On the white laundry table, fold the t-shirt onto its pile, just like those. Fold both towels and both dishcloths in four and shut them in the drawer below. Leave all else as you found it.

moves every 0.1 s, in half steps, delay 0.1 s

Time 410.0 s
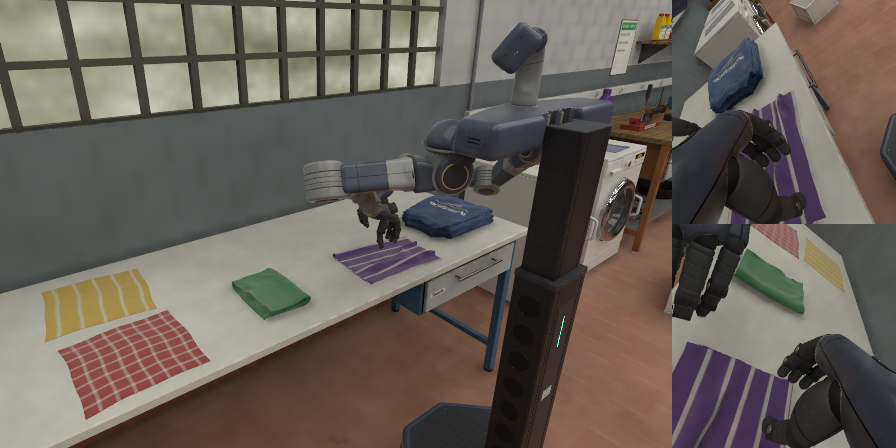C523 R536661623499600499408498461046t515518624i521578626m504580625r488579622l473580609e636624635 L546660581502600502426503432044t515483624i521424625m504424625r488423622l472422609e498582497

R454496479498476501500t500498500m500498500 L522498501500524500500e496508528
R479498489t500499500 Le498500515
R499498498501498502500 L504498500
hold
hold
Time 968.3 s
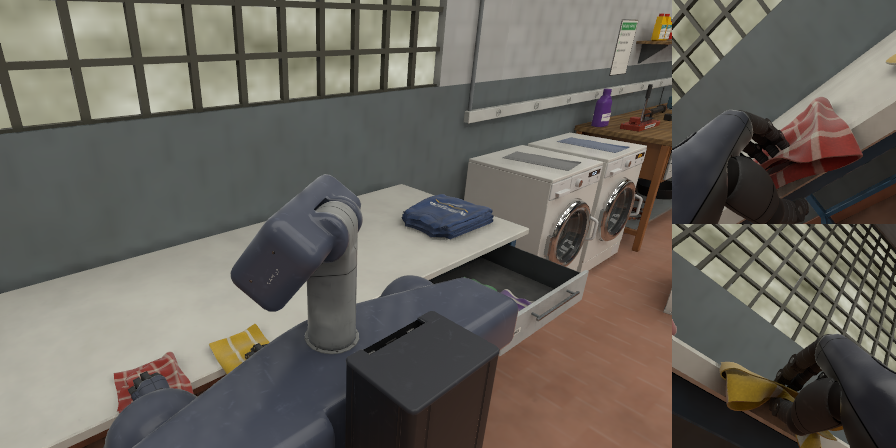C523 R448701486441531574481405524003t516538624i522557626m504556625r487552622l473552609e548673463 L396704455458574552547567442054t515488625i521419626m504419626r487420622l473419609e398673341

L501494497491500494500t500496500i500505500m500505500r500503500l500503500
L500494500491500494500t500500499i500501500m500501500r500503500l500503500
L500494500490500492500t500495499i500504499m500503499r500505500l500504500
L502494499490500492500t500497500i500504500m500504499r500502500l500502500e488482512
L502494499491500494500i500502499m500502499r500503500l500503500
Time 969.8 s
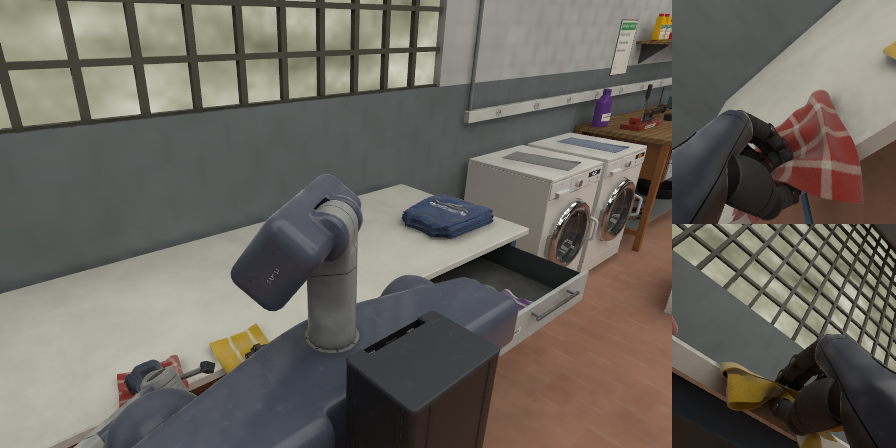C523 R448701486441531574481405524003t516538624i521557626m504556625r488552622l473552609e548672463 L396700455478594527558535427023t516470624i521433625m504431625r487436622l472433609e390661349

Lt500501500r500502500l500502500
Lt500502500
R500500500 L500504500500498500500i500501500
L501504497504498502500t500502500i500500501m500501500r500499500l500499500
L503504493505500504500t500502501i500499501r500496500l500496500e502506492
L505504492506500506500t500502501m500500501r500495500l500494500e502506492
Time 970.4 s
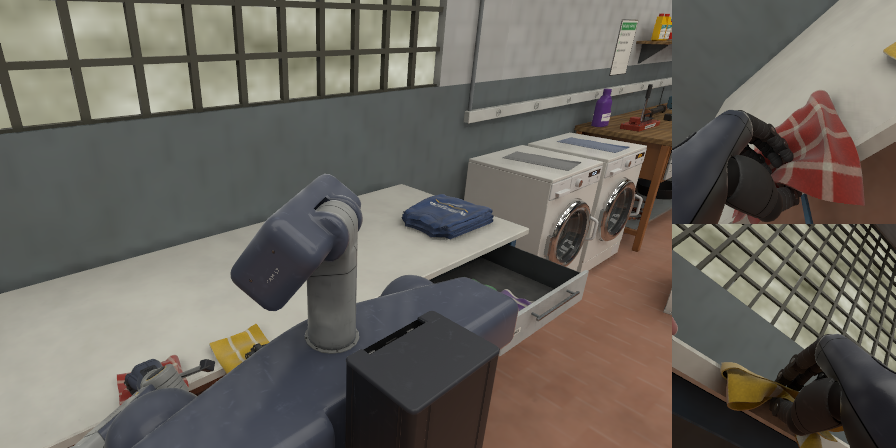C523 R448701486441531574481405524003t516538624i521557626m504556625r488552622l473552609e548672463 L396700455478593528559536427024t515472624i521434625m504432625r487437622l472436609e390661349

L505504492508500505500i500501500m500499501r500498500l501497500e504510491
L505504492508500505500t500495499i500504499m500502500r500504500l500504500
L506504494506500506500t501490498i500507499m500504499
L504502495506500506500t501488497i500508498r500504500
L503504493508500505500t501489497i500508498m500504499r500502500l501502500
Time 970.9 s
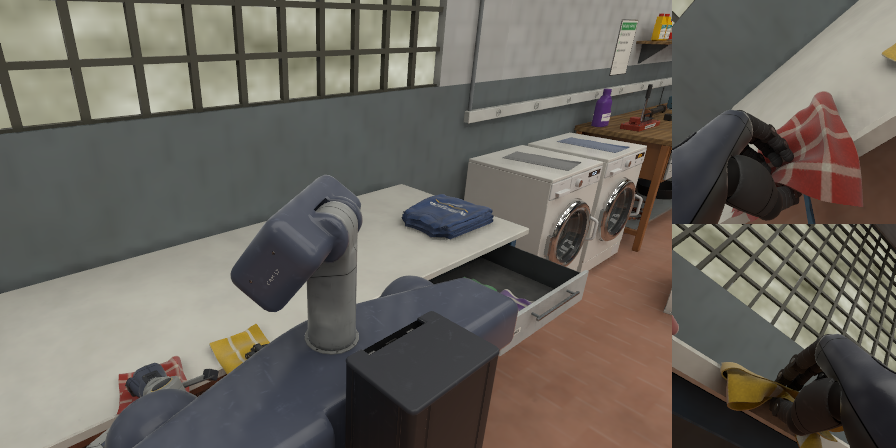C523 R448701486441531574481405524003t516538624i521557626m504556625r488552622l473552609e548673463 L397700453473590533556543429021t515469624i521435625m504432625r487437622l472435610e391663346

L505504492509500506500t500490497i499508498m500504499r500502500l501502500
L506504494510500508500t500491497i499508498m500504499r500502500
L506504494510500508500t501492497i500508498m500504499r500502500l500502500
L506504494511500507500t501492498i500508498m500504499r500502500l500502500
L503504493512500509500t501492497i500509497r500502500
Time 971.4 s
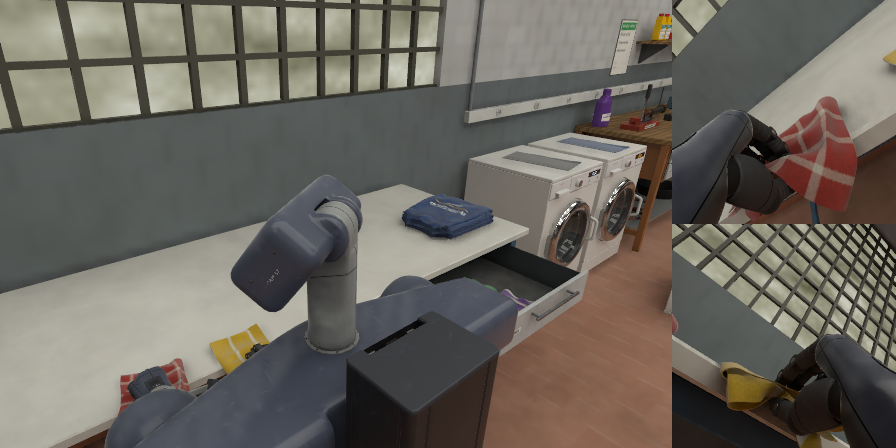C523 R448701486441531574481405524003t516538624i521557626m504556625r488552622l473552609e548673463 L398700452467585541553552433006t516458621i521439625m504437624r487440622l473438609e393667343

L505504492511500510500t501492497m500503499r500502500l500502500
L506504494510500508500t501491497i499510497m500504499r500502500e509510492
L504504495511500507500e509510492
L504502495512500509500r500502500l500501500
L504502495512500509500t502491496i500510497m500504499r500502500l500502500
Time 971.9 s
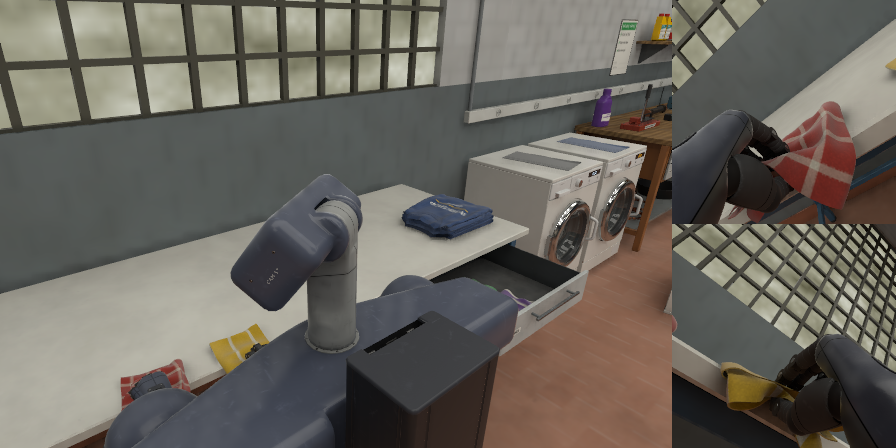C523 R448701486441531574481405524003t516538624i521557626m504556625r488552622l473552609e548672463 L399700451461578549549563439003t515457621i521440625m504439624r487442622l473440609e396671339

L504502495512500509500
L504502495513500511500i500511497
L504502495512500512500t502491497r500502500
L504502495511500510500
L505502497508500505500t501490496m500504499l500501500
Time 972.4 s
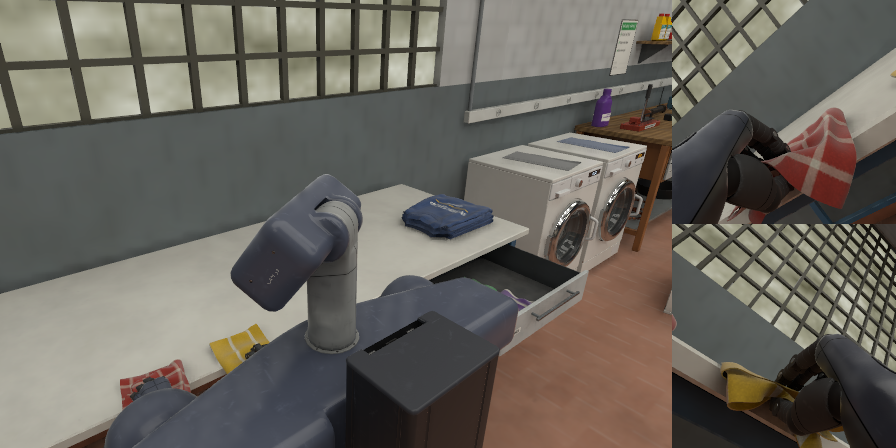C523 R448701486441531574481405524003t516538624i521557626m504556625r488552622l473552609e548672463 L399700451454567557542574447002t516457621i521441625m504440624r487443622l472442609e399674337

Lt501489496i499511496r500502499
hold
Ll500501500
Li499512496m501504499
hold
Lt502489496
Lr501502500l500501500
Lm500504498
Lt502488495
hold
R502494499499500498500 L502494499
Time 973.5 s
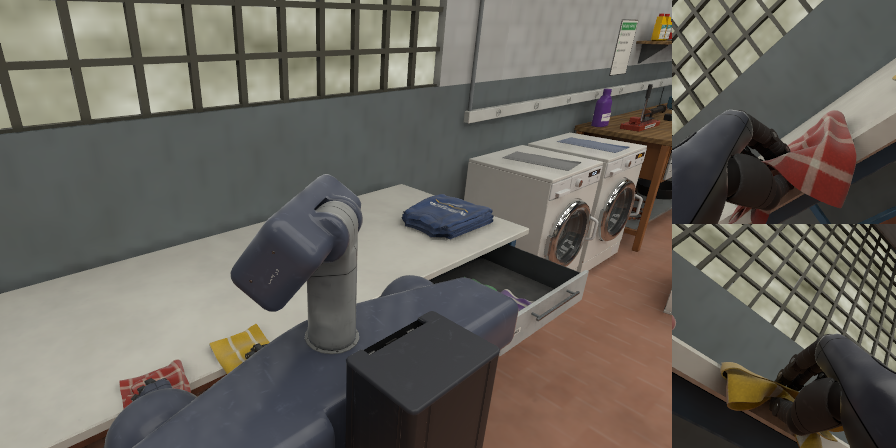C523 R448701486441531574481405524003t516538624i521557626m504556625r488552622l473552609e548672463 L399700450452564560540576450001t515457622i521441626m504441625r488445622l472445609e400675337

R502484499495500496500 L501486497
R501478497492500495500 L501482497
R502476496492500495500 L502480496
R502476496494500494500 L502478496e492490502
R502476496494500494500 L502478496
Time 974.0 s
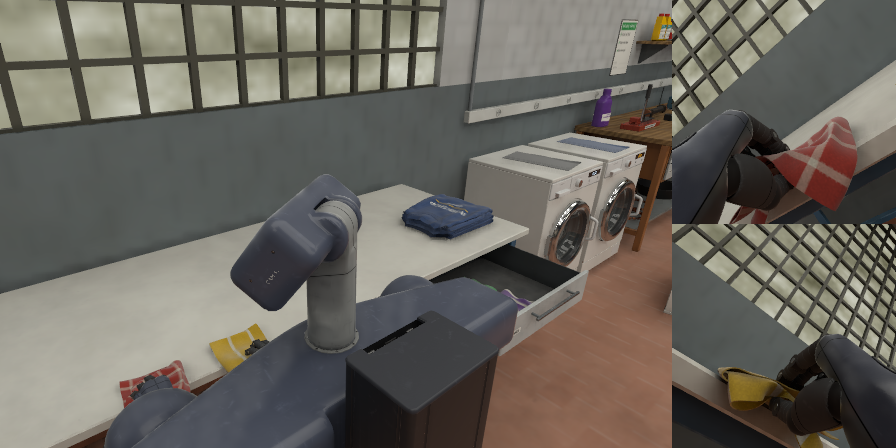C523 R449698486442537573477407529002t516538624i521557626m504555625r488552622l473552609e551670465 L400697450452565560541576450000t515457622i521441626m504441625r488446622l472445609e399675336

R502472499490500492500 L501474497499500498500
R500464504487500489500 L496468498495500496500
R499460505484500489500e513470518 L496462498492500495500
R498458508484500489500l499499500 L497460499492500495500
R498458508484500486500r500498500 L496460500494500494500
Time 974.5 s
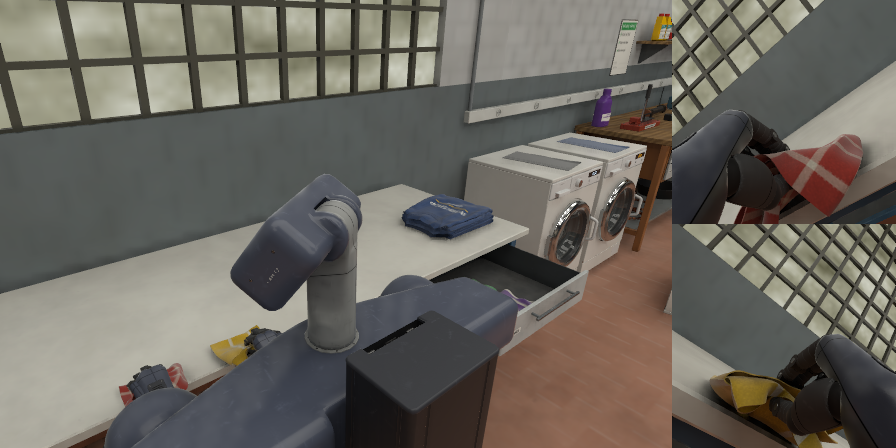C523 R449690486446549568469413539002t516538624i521556626m504555625r488552622l473552609e555664468 L399689450454568557542574447000t515457622i521441626m504441625r488446622l472445609e397671336

R498458508484500486500 L495462499494500494500
R504456502486500488500 L498460492492500495500e483474506
R511452495484500489500 L501456483492500495500e480472503
R516450492484500489500 L503452477494500494500e483474499
R518452491486500488500 L503452475493500492500e485474498
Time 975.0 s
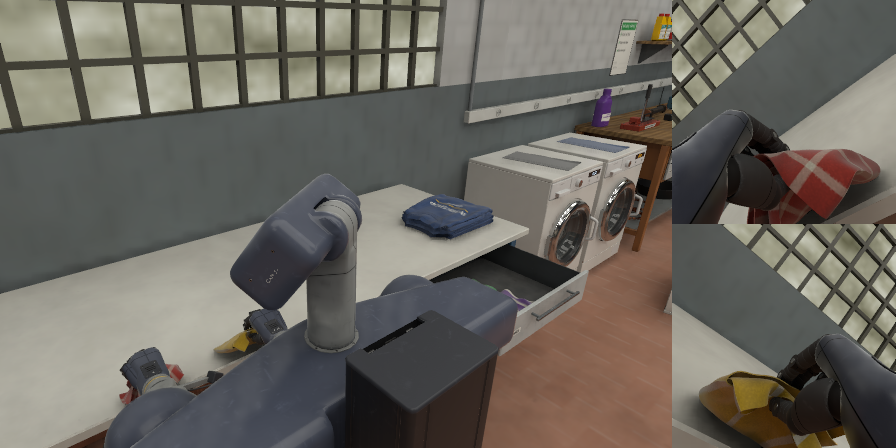C523 R449679488453566559459424551002t516538624i521556626m504555625r487551622l472551609e558656472 L398679448458574552546567442000t515457622i521441626m504441625r488446622l472445609e392665338

R519452493486500488500 L503452477491500494500e484470500
R519452493486500488500 L503454477492500495500e485470502
R518452491486500488500 L504454476492500495500e485470502
R518454491486500488500 L502454476491498494500e484468505
R512466493490500492500 L503464482494500494500
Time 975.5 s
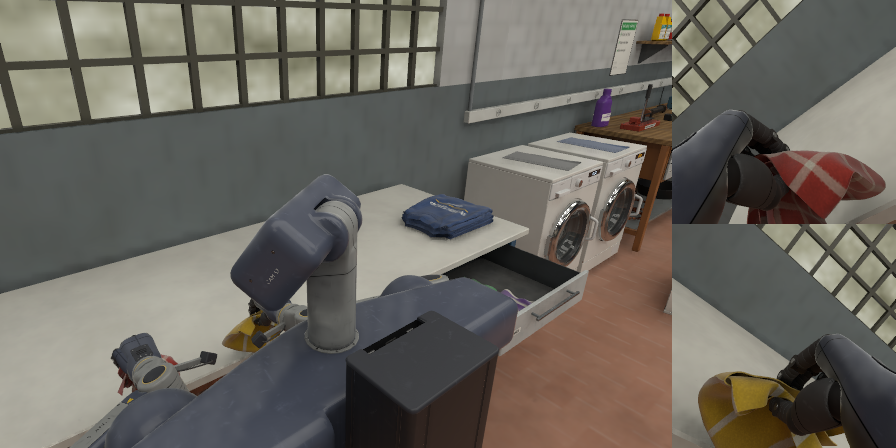C523 R455666485461578549451438561002t516538624i521556626m504555625r487551622l472551609e560643475 L399666442462580547550560438000t515457622i521441626m504441625r488446622l472445609e388658337

R507484496
hold
hold
hold
hold
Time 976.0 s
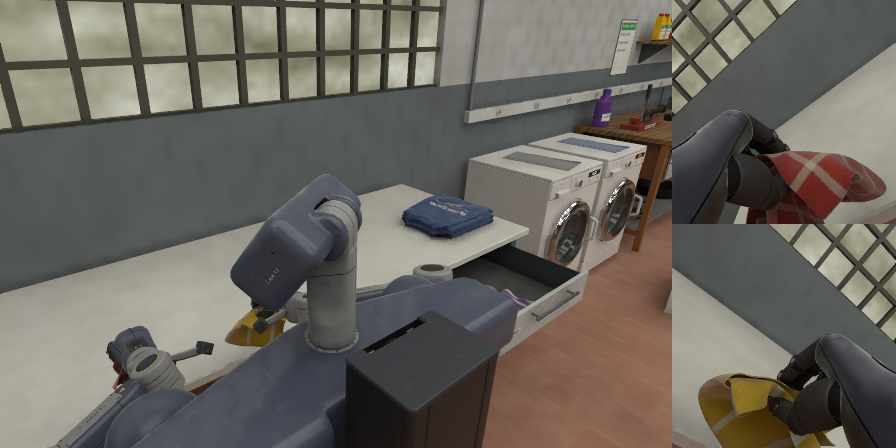C523 R456662485464582545449442564002t516538624i521556626m504555625r487551622l472551609e561639476 L399662440464582545551557436000t515457622i521441626m504441625r488446622l472445609e386655337

B500498500
B500493500
L502498499 B500489500
R504500502497500499500 B499485500
B499481500
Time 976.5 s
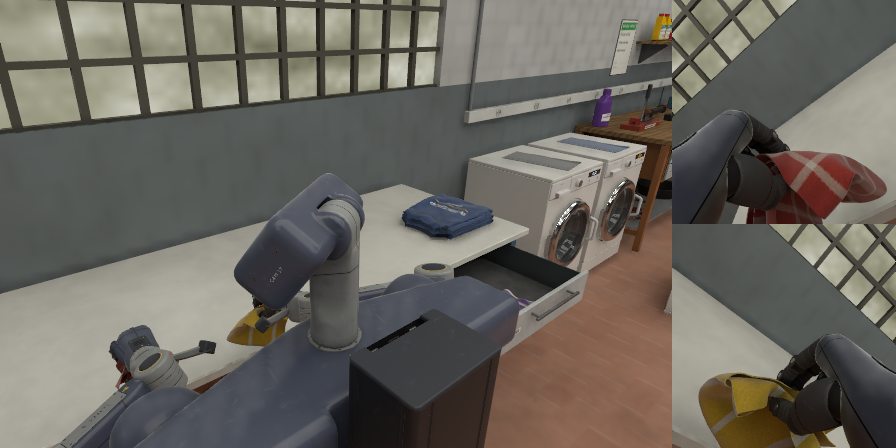C523 R458662486464582545449442564002t516538624i521556626m504555625r487551622l472551609e563639478 L401662441465582545551557436000t515457622i521441626m504441625r488446622l472445609e388655339

B499476500
B499473499
B499470499
B500466500
B499462500
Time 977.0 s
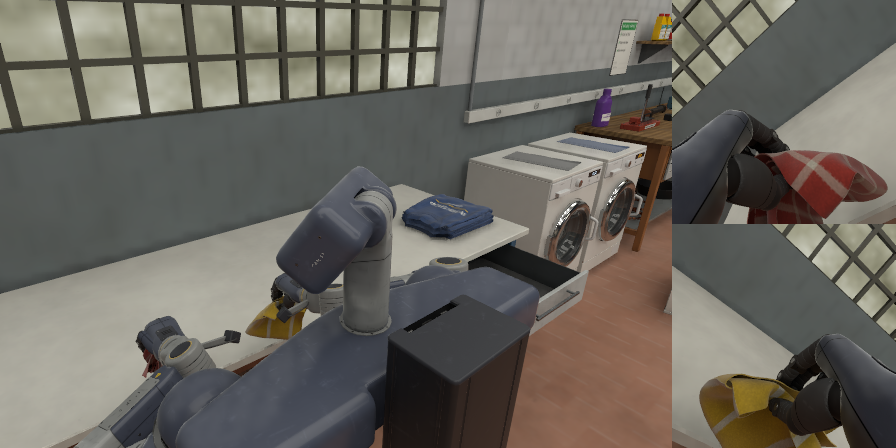C523 R469662494465582545449443564002t516538624i521556626m504555625r487551622l472551609e574638486 L412662449465582545551557436000t515457622i521441626m504441625r488446622l472445609e399655347

B499459499
B499455499
B499452500
B498449500
B498447499
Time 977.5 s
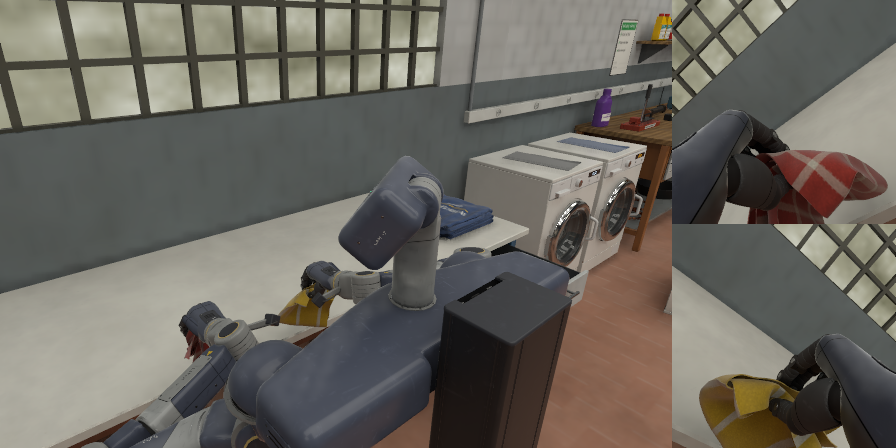C523 R488662509465582545449443564002t516538624i521556626m504555625r487551622l472551609e592638501 L431662464465582545551557436000t515457622i521441626m504441625r488446622l472445609e418655362

B498444499
B498441499
B498438499
B499436499
B499434500
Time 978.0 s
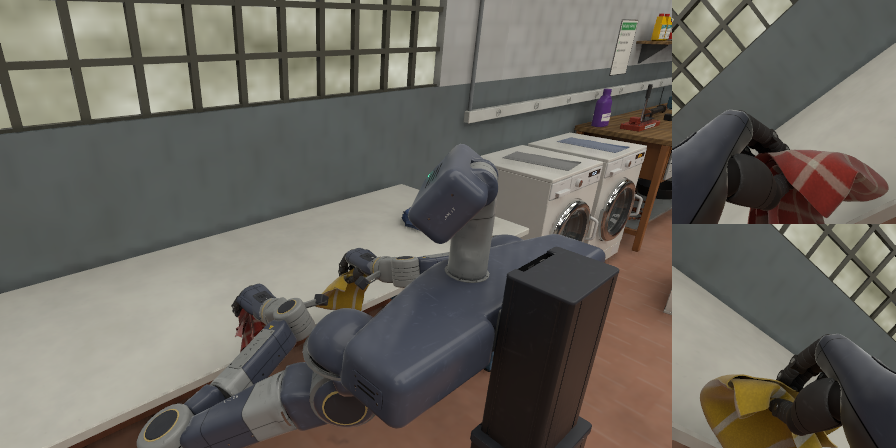C523 R513662529465582545449443565002t516538624i521556626m504555625r487551622l472551609e618638520 L456662484465582545551557436000t515457622i521441626m504441625r488446622l472445609e443655382

B498433500
B497431499
R502498496 B498430499
B498429499
B498427499
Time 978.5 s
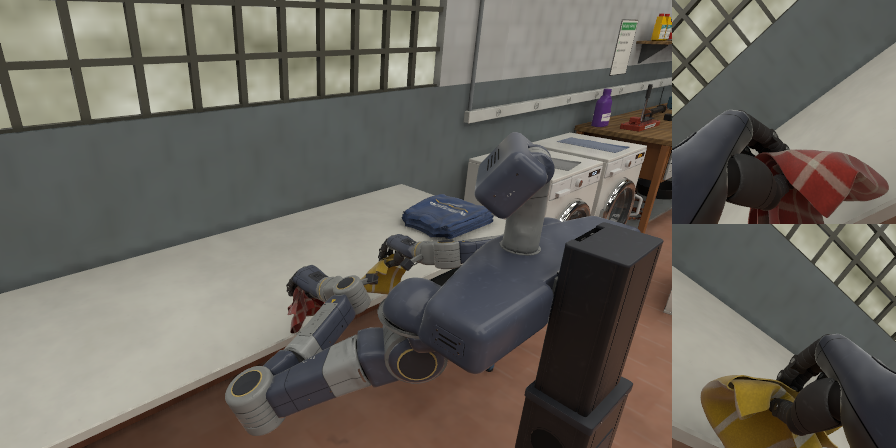C523 R544662552465582545449443565002t516538624i521556626m504555625r487551622l472551609e648638543 L486662508465582545551557436000t515457622i521441626m504441625r488446622l472445609e473655405

B498426499
B498426499
B498426499
B498426500
B498426500
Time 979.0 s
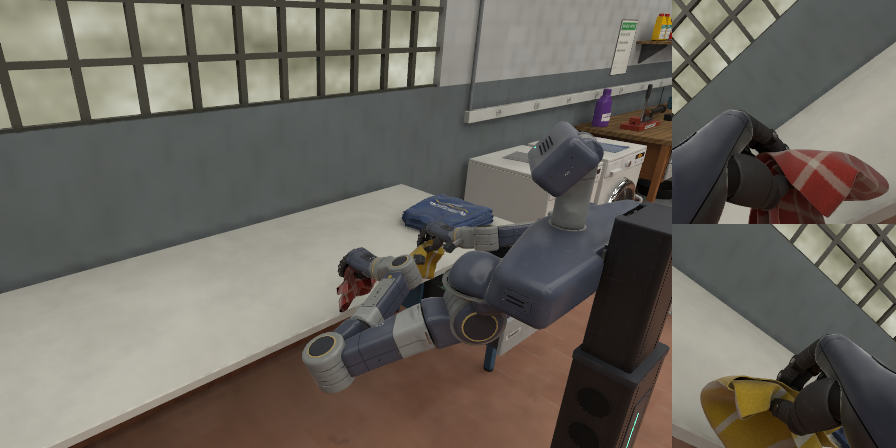C523 R577662578465582545450443565002t516538624i521556626m504555625r487551622l472551609e681639568 L519662533465582545551557435000t515457622i521441626m504441625r488446622l472445609e505655431

B498426499
B497426499
B497427499
B498429499
B498430499
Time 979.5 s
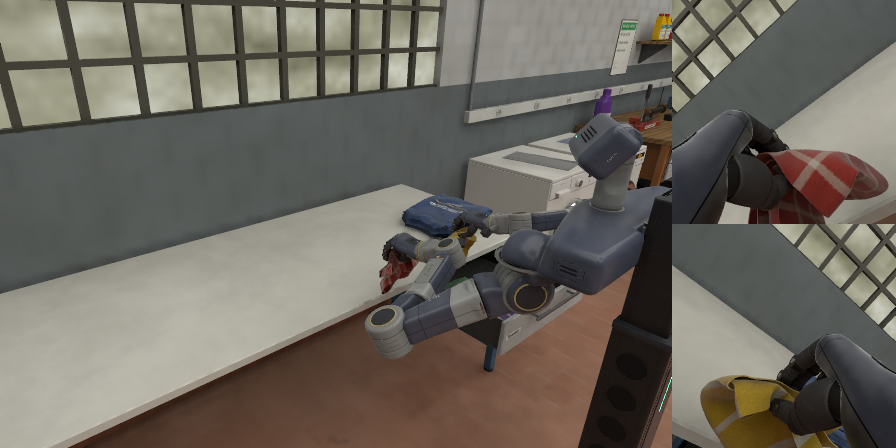C523 R610662603465582545450443565002t516538624i521556626m504555625r487551622l472551609e714639593 L552662558465582545550557435000t515457622i521441626m504441625r488446622l472445609e538655456

B498431499
B498433499
B498435499
B498436500
B499438500
